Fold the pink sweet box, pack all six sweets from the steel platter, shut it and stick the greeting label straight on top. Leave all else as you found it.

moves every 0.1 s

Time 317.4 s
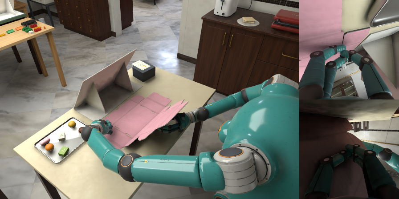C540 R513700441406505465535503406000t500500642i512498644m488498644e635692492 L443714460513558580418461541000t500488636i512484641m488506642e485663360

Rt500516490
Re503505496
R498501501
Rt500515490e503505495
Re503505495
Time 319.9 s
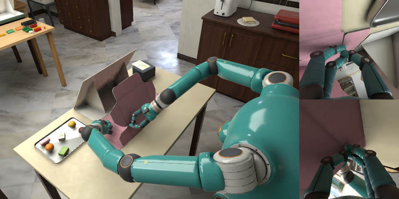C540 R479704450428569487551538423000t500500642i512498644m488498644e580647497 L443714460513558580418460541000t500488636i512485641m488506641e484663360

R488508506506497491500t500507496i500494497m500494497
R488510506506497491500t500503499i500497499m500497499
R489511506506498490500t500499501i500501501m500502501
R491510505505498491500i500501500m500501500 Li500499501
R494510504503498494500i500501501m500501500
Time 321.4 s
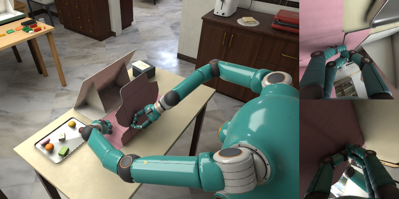C540 R482703448421559484544536418000t500499643i512500645m488499645e586655500 L442714460512558580418460541000t500488636i512486641m488507641e484663359

R513501496488504512500
R513502496488503512500t500497502i500503501m500503501
R514502498487502511500t500496502i500504501m500504501
R514503499487501510500
R514503500487500510500t500497501i500502500m500502500
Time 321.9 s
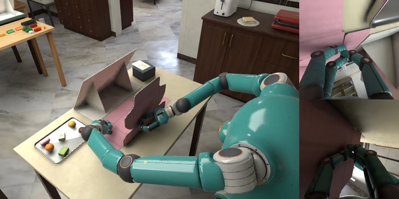C540 R490703445410537477534525409000t500499644i512502646m488502646e604675500 L442714460512558580418460541000t500488637i512486641m488507641e484663359

R520505499488499509500t500498501i500501500m500501500
R534510499490499508500t500499501i500499500m500500499
R537511500493499506500t500501500i500498499m500498499
R522507500496500503500
Rt500499500i500499499m500499500
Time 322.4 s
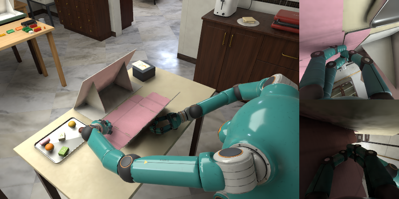C540 R505706444407521471533514407000t500500643i512501646m488501645e625689495 L442714460512558580418460541000t500488637i512486641m488507641e484663359

R498502500
Rt500499500
Rt500502499i500497499m500497499
Rt500504498i500496498m500496498
R499503500m500496498
hold
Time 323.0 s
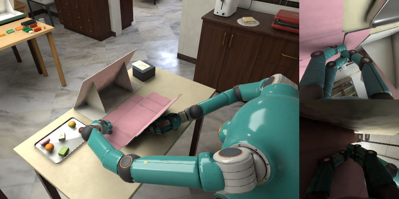C540 R505706444407521471533514407000t500500643i512501645m488501645e625689495 L442714460512558580418460541000t500488637i512486641m488507641e484663359

Rt500504498i500496498m500496498
Rt500505498
Ri500495498m500495498
hold
Rt500503498i500497498m500497498
Rt500501499i500499499m500499499
Ri500498499m500498499
Rt500508495i500492496m500492496
Rt500511494i500490495m500490495
hold
Rt500511494
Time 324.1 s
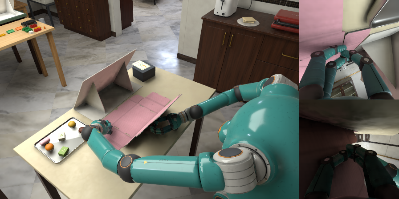C540 R505706444407521471533514407000t500501642i512500645m488500645e625689495 L442714460512558580418460541000t500488637i512486641m488507641e484663359

Rt500509495i500492496m500492496
hold
hold
Rt500510495
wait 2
Rt500507496i500494497m500494497
Rt500505497i500495498m500495498
hold
Rt500506497
Rt500505498i500496498m500496498
Rt500504498
Rt500503498i500497498m500497498
Rt500501499i500498499m500498499
Rt500504498i500496498m500496498
Rt500510495i500491496m500491496
Rt500510494m500491495
Rt500507497i500494497m500494497
Rt500503498i500497498m500497498
Rt500504498i500496498m500496498
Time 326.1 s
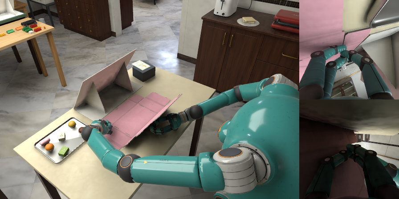C540 R505706444407521471533514407000t500500643i512501645m488501645e625689495 L442714460512558580418460541000t500488636i512486641m488507641e484663359

hold
Rt500508495i500493496m500492496
Rm500493496
hold
Rt500512494i500490495m500490495
Rt500514492i500488494m500488494
Rt500513492i500489494m500489494
Rt500506496i500494497m500494497
Rt500506497
Rt500508496i500493497m500493497
Rt500510494i500491496m500491496
Rt500507496i500494497m500494497
Rt500503498i500497498m500497498
hold
Rt500506497i500494497m500494497
Rt500512493i500490495m500490495
Ri500489495m500489495
Rt500509495i500491496m500491496
Rt500507496i500494497m500494497
Rt500503498i500497498m500497498
hold
Rt500507496i500494497m500494497
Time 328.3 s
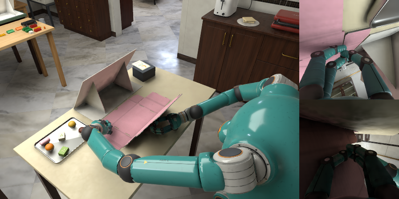C540 R505706444407521471533514407000t500501642i512500645m488500645e625689495 L442714460512558580418460541000t500488637i512486641m488507641e484663359

Rt500513492i500489494m500489494
Rt500514492i500488494m500488494
Rt500512493i500490495m500490495
Rt500510494i500491495m500491495
Rt500509495i500493496m500493496
Ri500492496m500492496
Rt500510495
hold
Rt500508496i500493497m500493497
Rt500505497i500496498m500496498
Rt500502499i500497499m500497499
Ri500497499m500497499
Rt500504498i500496498m500496498
Rt500501499i500498499m500498499
Rt500501500i500499499m500499499
Rt500502499i500497499m500497499
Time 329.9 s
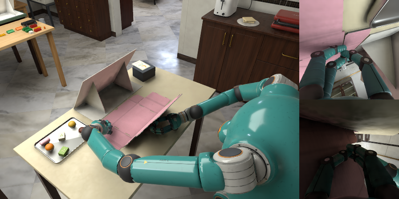C540 R505706444407521471533514407000t500500643i512500645m488500645e625689495 L442714460512558580418460541000t500488636i512486641m488507641e484663359

Rt500505497i500495497m500495497
Rt500503498i500496498m500496498
Ri500497498m500497498
Rt500508496i500493497m500493497
Rt500510495i500492496m500492496
hold
Rt500505498i500495498m500495498
Rt500502499i500497499m500497499
Rt500501499i500498499m500498499
Rt500497501i500501500m500501500
Rt500499500i500499499m500499499
Rt500505497i500495497m500495497
Rt500509495i500492496m500492496
Rt500513493i500489494m500489494
Rt500514492i500488494m500488494
Rt500510494i500491495m500491495
Rt500507496i500493497m500493497
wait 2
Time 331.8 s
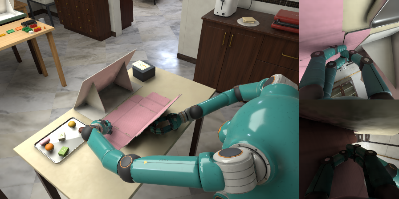C540 R505706444407521471533514407000t500501642i512500645m488500645e625689495 L442714460512558580418460541000t500488636i512486641m488507641e484663359

Rt500505498i500495498m500495498
Rt500504498i500496498m500496498
Rt500503499i500497499m500497499
Rt500500499i500499499m500499499
Rt500499500
Ri500499499m500499499
Rt500512493i500490494m500490494
Rt500514492i500488494m500488494
Rt500515491i500488493m500488493
Rt500513492i500489494m500489494
Rt500510494i500491496m500491496
Rt500511494
Rt500510494
Rt500506497i500495497m500495497
Rt500503499i500497499m500497499
Rm500497498
Rt500504498i500496498m500496498
Rt500499501i500500499m500500499
Rt500499500
Rt500502499i500497499m500497499
Rt500508495i500492496m500492496
Rt500512493i500489494m500489494
Rt500507497i500493497m500493497
Rt500509495i500491496m500491496
Rt500508495i500492496m500492496
Rt500501499i500498499m500498499
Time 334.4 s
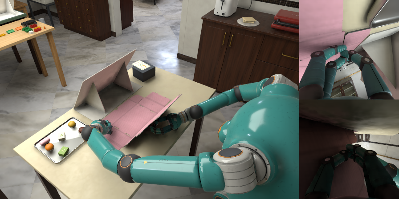C540 R505706444407521471533514407000t500501643i512500645m488500645e625689495 L442714460512558580418460541000t500488636i512486641m488507641e484663359

hold
Rt500505498i500495498m500495498
Rt500508495i500493496m500493496
Rt500507497i500494497m500494497
Rt500503498i500496498m500496498
Rt500506497i500494497m500494497
Rt500505497i500495497m500495497
Rt500506497
Ri500494497m500494497
Rt500509495i500492496m500492496
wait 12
R510499516 L507499491
R522497531 L516483484
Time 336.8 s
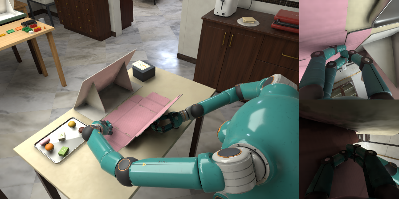C540 R508706449407522471533514406000t500501642i512500645m488500645e627688496 L444713457512560579418461542000t500487636i512484642m488507641e483663356

R529495537 L520467479500500501500
R532495539 L520460472498500502500
R533495542 L518465464494500502500
R533496543 L514470459492500502500i500501500
R533496542 L511472456491499502500
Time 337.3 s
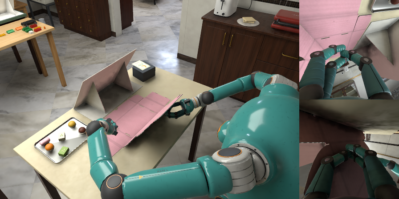C540 R526702471407521471533514407000t500501642i512500645m488500645e648673504 L453694439507567574419460544000t500487636i512484642m488507641e478646330

R533496542 L510472455491499502500
R533496542 L510474454490499502500
R533496542 L510477453489499502500
R529488539503499498500t500506496i500495497m500495497 L510483451489499503500
R524476533506499495500t500501500i500499500m500499500 L510490450489499503500
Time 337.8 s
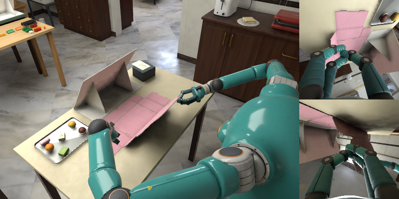C540 R543697493408524470534516407000t500501642i512500645m488500645e664656505 L459682413501579561420464548000t500487636i512484642m488507641e482628310

R514467522508499492500t500487503i500511502m500511502 L510495450489499503500
R502462508510498489500t500483503i500515502m500515502 L510499452490499502500
R496462501511497489500t500488503i500509502m500509502 L509500457491499502500
R496467500510498491500t500482504i500515502m500515502e492455499 L507500464492499502500
R497471500508499493500t500490501i500509500m500509500e495471497 L506500469492499502500
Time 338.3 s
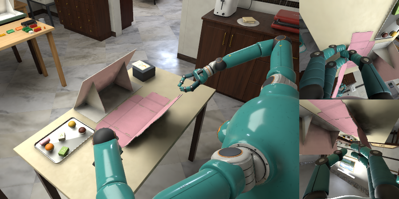C540 R544678497415545474540526412012t500485646i512514647m488514647e662624507 L463681389495588547420468552000t500487636i512484642m488507641e492617295

R497473499507499493500t500498500i500502500m500502500e496478497 L506500472493500502500
R496470499508498492500t500494500i500507500m500507500 L505501481496500501500
R495468500509498491500t500494500i500507500m500507500
R495465499510499490500t500495500i500505500m500505500 L500500499
R494463496512499488500t500493500i500507500m500507500
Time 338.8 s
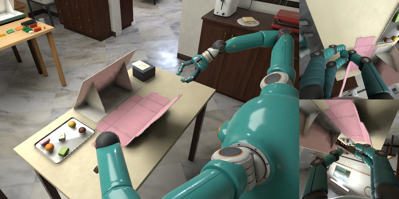C540 R543660496424563481547533418028t500477646i512522647m488522647e661614506 L465681383494590542421470553000t500487636i512484642m488507641e496614290

R492464490513498487500t500496500i500504500m500504500
R489474476513498487500t500495500i500506500m500506500
R488486462513499488500t500497500
R486494453513499488500
R486499448513498488500i500501500m500501500
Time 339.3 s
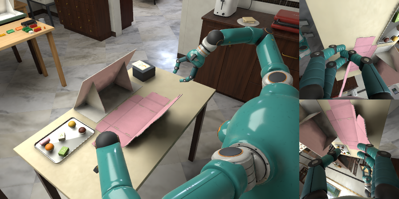C540 R536650479442581497559539429040t500471646i512528647m488528647e639616513 L465681383494591542421470553000t500487636i512484642m488507641e496614291

R486501446513498488500
R486501447513499488500e418488490
R486501447512499488500e419481478 Lt500491493
R487502446512498488500 Lm500511493
R487502445513498488500 Lt500503501i500498502m500499499
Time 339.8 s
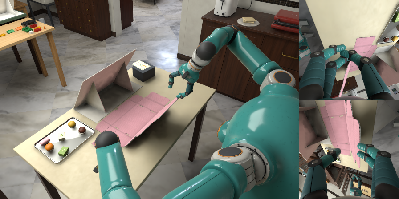C540 R529651450462591516570540441040t500471646i512528647m488528647e595609505 L465681383494591542421470553000t500487636i512484642m488507641e496614290

R488503451511498489500 Lt500522507i500493503m500481504
R493502471506499493500 Lt500535509i500489504m500474505
R498501491 Lt500535509m500468506
Lt500529507
Lt500517503m500481503
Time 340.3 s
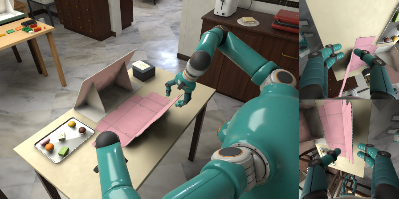C540 R526651440469592523574539445040t500471646i512528647m488528647e578605492 L465681383494590542421470553026t500521646i512474646m488480646e496614290

R500500500500499500500 Lt500507500
Lt500504499
L499501500
Lt500501500
hold
L500500499
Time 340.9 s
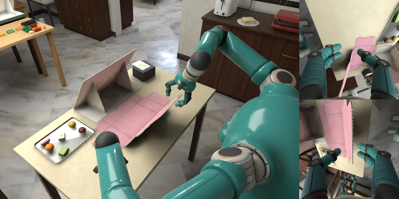C540 R526651440469592523574539445040t500471646i512528647m488528647e578605492 L464681383494590542421470553038t500529645i512473646m488473646e496614291

hold
hold
R497511502
R493528506
R491534508
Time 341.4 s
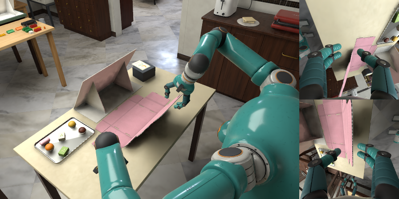C540 R525655441469592523574539445040t500471646i512528647m488528647e577609493 L464681382494590542421470553038t500529646i512473646m488473646e497614290

R493528507500500501500
R496517504
R499507501
hold
hold
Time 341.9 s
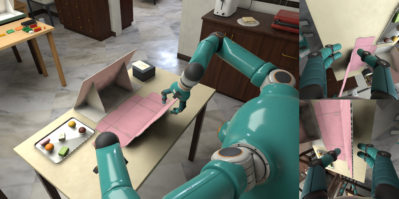C540 R523665443469592523574539445040t500471646i512528647m488528647e577614494 L464681382494590542421470553038t500529646i512473646m488473646e497614290

hold
hold
hold
R501498500
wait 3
Rt500506500i500495500m500495500
hold
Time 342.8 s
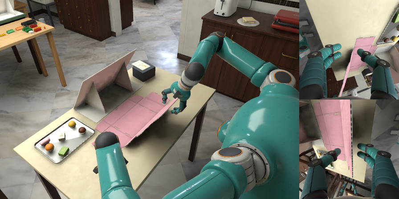C540 R523665443469592523574539445039t500472646i512528647m488528647e577614494 L464681382494590542421470553038t500529646i512473646m488473646e496614290

Ri500495500m500495500
Rt500506500i500495500m500495500
Rt500505500i500495500m500495500
Rt500505500i500495500m500495500
Rt500506500i500495500m500495500
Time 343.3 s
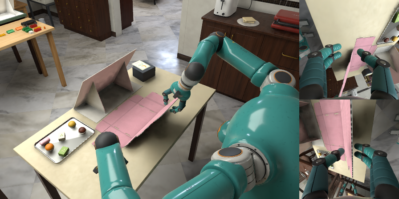C540 R523665443469592523574539445022t500481646i512520647m488520647e577614494 L464681382494590542421470553038t500529646i512473646m488473646e496614290

Rt500505500i500495500m500495500
Rt500505500i500495500m500495500
Rt500505500i500495500m500495500
Rt500505500i500495500m500495500
Rt500505500i500495500m500495500
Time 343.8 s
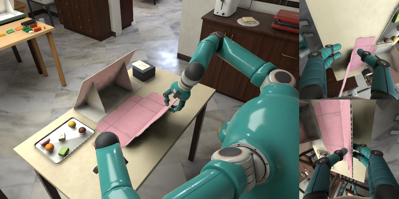C540 R523665443469592523574539445007t500488646i512513647m488513647e577614494 L464681382494590542421470553038t500529646i512473646m488473646e496614290

Rt500505500i500495500m500495500
Rt500505500i500495500m500494500
Rt500501500i500494500m500494500
Rt500511494i500492496m500492496
Rt500523486i500483491m500483491
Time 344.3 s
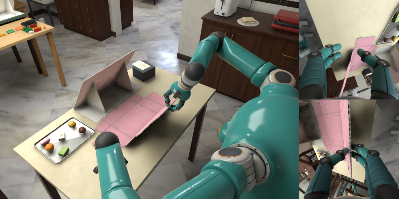C540 R523665443469592523574539445000t500491646i512508647m488508647e577614494 L464681382494590542421470553038t500529646i512473646m488473646e496614290

Rt500533477i500476485m500476485
Rt500530479
R494497504498500497500
R481489513494500491500t500530480
R474484520491499487500
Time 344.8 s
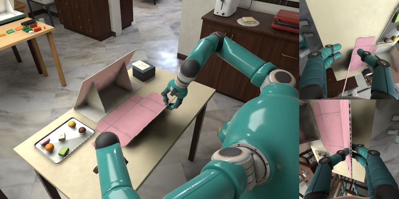C540 R520663446474595519576532444000t500494644i512507646m488507646e577614494 L465681382494590542421470553038t500529646i512473646m488473646e497614290

R477482520491497486500
R489481515492494488500
R506479507494489491500
R519479504496485492500
R523482503498484493500e512488506
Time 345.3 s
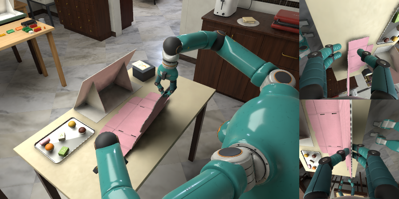C540 R517653452492600504587509452000t500494644i512508646m488507646e578612494 L464681382494590542421470553038t500529646i512473646m488473646e496614290

R521487503498484495500e514485506
R520494503499483496500e514490507
R518498504500482497500e512495507
R517501505500482498500e511501508
R516499505500483499500e511504509
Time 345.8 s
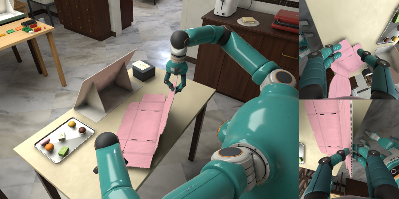C540 R529649454500600501599500486000t500494644i512508646m488507646e585608498 L464682382494591542421470553038t500529646i512473646m488473646e496614290

R516499505500482500500e511503508
R514501506500482500500
R511499506500482500500
R508501507500482499500e509497504
R507500507500482499500e511491503
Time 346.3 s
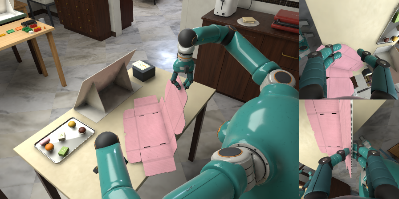C540 R536649457500600500598500520000t500494644i512508646m488507646e591608502 L464681382494590542421470553038t500529646i512473646m488473646e497614290

R506500507500482499500
R504500507500482500500
R501500507500482500500t500529481i500475486m500476486
R499500507501483500500
R498500507501483500500
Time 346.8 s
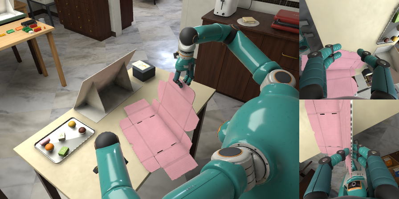C540 R538649461500600500586500551000t500494644i512508646m488507646e594609504 L464681382494590542421470553038t500529646i512473646m488473646e496614290

R497500506500482500500
R496500506500482500500e502496500
R493500506500482500500e501492498
R491500505500482500500e498497498
R490500504500482500500
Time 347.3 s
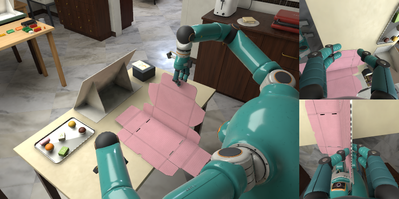C540 R535649464500600500563500577000t500494644i512508646m488507646e594608504 L464681382494590542421470553038t500529646i512473646m488473646e497614290

R489501504501482500500
R488500503501482501500
R487500502500482500500
R486500502500482500500
R485500501500482500500e491494493
